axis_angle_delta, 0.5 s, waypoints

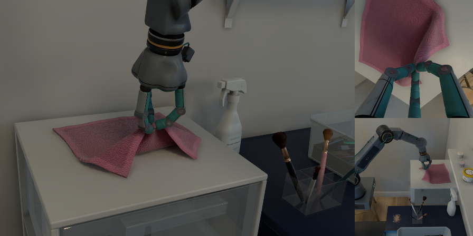R 629 242 951, 22 1 -98, -97 -3 -22, 3, tips 0 -4 146, 11 7 141, -8 9 147. Camera 14 533 1225, 81 -46 -36, -46 -88 7

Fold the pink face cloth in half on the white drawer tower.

position: 7.8 0.5 1.4; rotation: 0.02 -1.00 0.01 7.7; gripper: 3.0; thumb: 0.0 2.9 -2.2; index: -2.2 -1.4 -1.8; middle: 3.4 -2.4 -3.3
